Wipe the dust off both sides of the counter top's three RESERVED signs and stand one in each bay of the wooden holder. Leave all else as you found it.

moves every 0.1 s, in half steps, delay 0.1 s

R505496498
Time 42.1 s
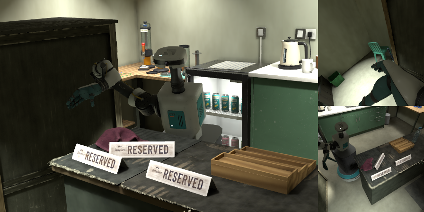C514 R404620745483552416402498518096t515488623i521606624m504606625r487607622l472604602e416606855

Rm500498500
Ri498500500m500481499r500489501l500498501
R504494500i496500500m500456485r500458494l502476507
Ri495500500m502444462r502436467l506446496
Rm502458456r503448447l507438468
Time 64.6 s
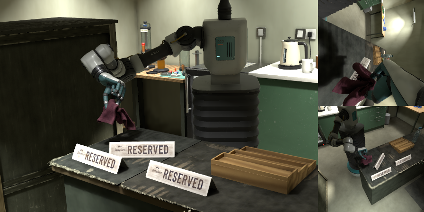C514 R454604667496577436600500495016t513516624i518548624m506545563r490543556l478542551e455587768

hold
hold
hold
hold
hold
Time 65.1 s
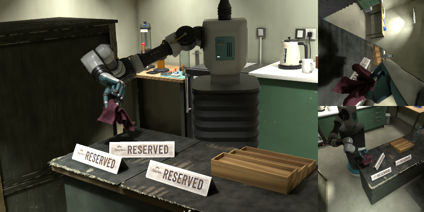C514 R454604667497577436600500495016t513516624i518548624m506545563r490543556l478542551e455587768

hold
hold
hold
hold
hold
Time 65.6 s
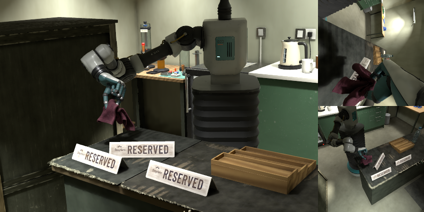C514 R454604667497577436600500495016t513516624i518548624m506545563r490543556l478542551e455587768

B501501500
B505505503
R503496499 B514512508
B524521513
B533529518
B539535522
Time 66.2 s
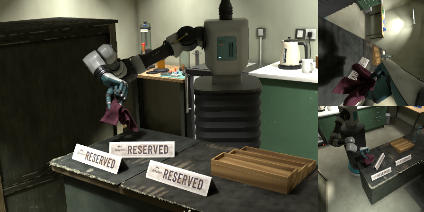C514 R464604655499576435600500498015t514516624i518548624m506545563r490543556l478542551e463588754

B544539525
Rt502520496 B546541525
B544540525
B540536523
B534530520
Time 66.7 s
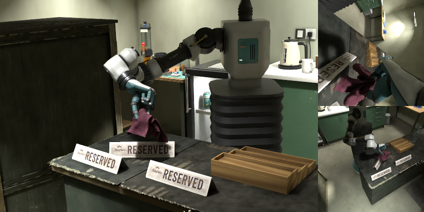C514 R491604622504577436600501506015t515517624i518548625m506545563r490543556l478542551e483587721

B527524515
B518516510
R499496508
hold
hold
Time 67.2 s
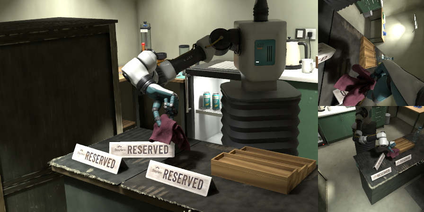C514 R504604608506577436599500510014t515517624i518548625m506545563r490543556l478542551e490586710

hold
hold
R511496494500500500500
hold
hold
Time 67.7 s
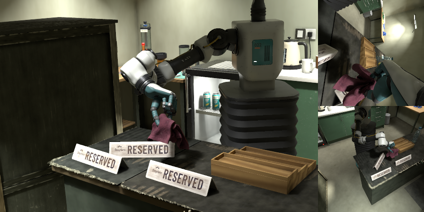C514 R504604609506576436600500510014t515517624i518548625m506545563r490543556l478542551e490587709

hold
hold
hold
hold
hold
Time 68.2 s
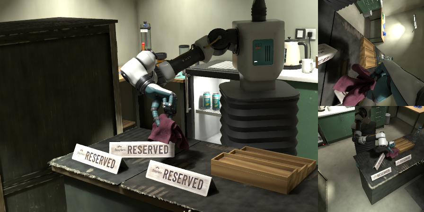C514 R504604609506576436600500510014t515517624i518548625m506545563r490543556l478542551e490587709

R490496498504510502500
R474496496509520504500
R459496494513530505500
R454498492515534506500
R450498490515538506500
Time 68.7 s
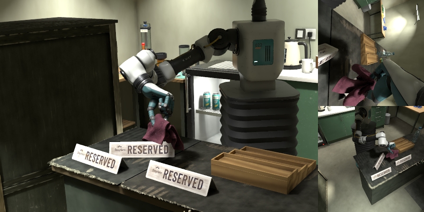C514 R498604608495580441600502495014t514517624i518548625m506545563r490543556l478542551e491587708

R449496492515538506500
R450496495515540506500
R450496497513540505500
R453498498511540505500
R452496500510540506500
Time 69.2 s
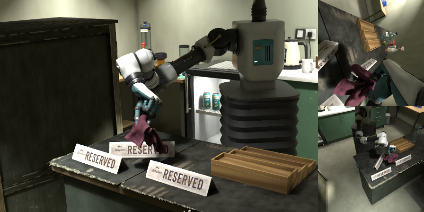C514 R482605606473587458591509460013t511517624i518546624m506545563r490543556l478542551e493588704

R454498503510540506500
R455498503508540506500
R457496504509540504500
R459498505509540504500
R460498507507540505500
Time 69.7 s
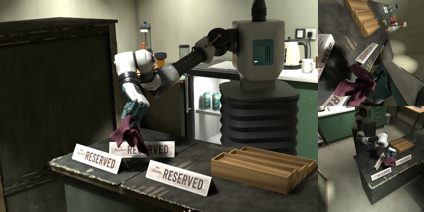C514 R471605607460589476575516436013t509517624i518546624m506545563r490543556l478542551e496589699

R462498508506542507500
R464498509504542506500
R466498510505540504500
R465498512504540506500
R467498512504540506500
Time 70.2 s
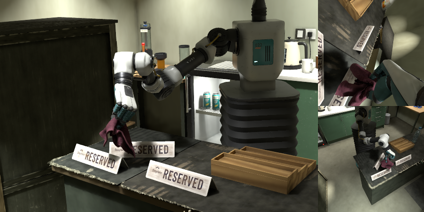C514 R459606610452588498544522413012t508518624i518544623m506545563r490543556l478542551e499591695

R469496511501542507500
R471496512500542506500
R473498513499542508500
R475498513498540510500t509520497
R477498514498540510500
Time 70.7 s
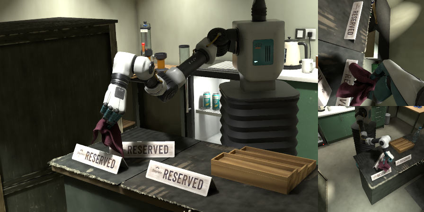C514 R452606612450585514513524404011t507518623i518543623m506545563r490543556l478542551e503593692

R479498515498540510500
R481498514496540509500
R481498514495540511500t510520497
R483498515495540513500
R486500514494538515500
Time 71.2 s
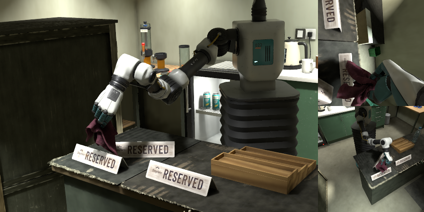C514 R446607616451582530475520405010t505519623i519543623m506545563r490543556l478542551e507594688

R488498514491538516500
R490498513491538516500
R491498511491538518500
R494500510491536518500
R496502509491530518500t511519497
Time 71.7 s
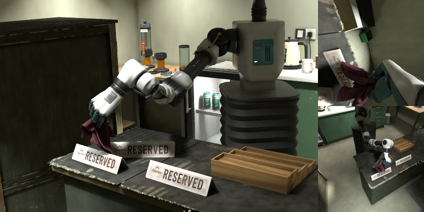C514 R443607619451578539447508416009t504520623i519543623m506545563r490543556l478542551e511597686

R497506507492524514500
R500504506494514508500
hold
R503496503
hold
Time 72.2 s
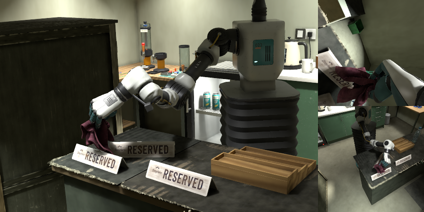C514 R442608620451577541435500424008t504520623i519542623m506545563r490543556l478542551e513599685

Rt512519497
hold
hold
R500514494i502489494
R498532484500502500500t512517498i502490495
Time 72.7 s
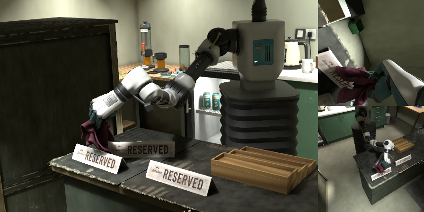C514 R442609619451577541435500424008t504520623i519542622m506545563r490543556l478542551e513599685

R498546480t512516498i502491496
R498542480i502492496
R500538489t511512499i500500499m500499502r500499502l500499501
R501530498t511505501i498519504m500499506r500499503l501499503
R500524504t511500501i497530503m500497509r500498508l501498507
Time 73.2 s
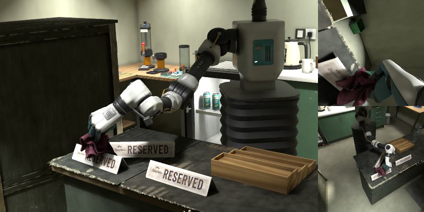C514 R441620615451577542435500424010t506521624i517548624m506544565r490542557l478541552e517599682

R503518503t510498501i498528501m500499508r500499505l501499505
R504510502t508497500i499522498m500499504
Ri499511499m500500502r500500502l500500502
R503494503t508499500i500501500m500501502
R505486504i500497501r500500502
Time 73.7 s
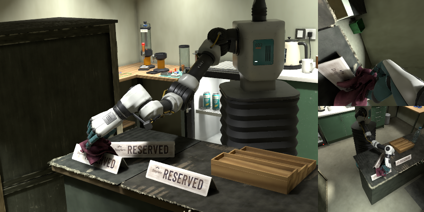C514 R441622615451577542435500424028t513517624i515578625m506542573r490541564l478540558e517599682

R505482509t503506500i500498500r500499502l501499501
R505484513t501511499i501495500m500500498r500499500l501500499
R505494519t500515498i501491499m500500497r500500497l501500497
R507504520t500513498i501491499m500500497r500500497
R506518518m500500497r500500497
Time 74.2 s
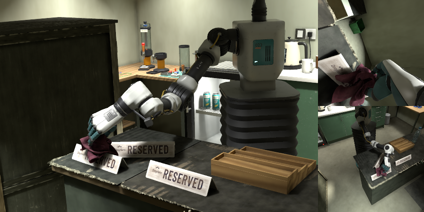C514 R441621618451577542435500424012t516529623i516569625m506543571r490541563l479540556e515602686

R505526513t500504500i500498500m500500497r500500497l500500498
R503532508t500501501i499500500m500500497l500500498
R502534505t501499501m500500497r500501498l500501498
R501536503l500501500
R501540503i500500501m500500501r500501501
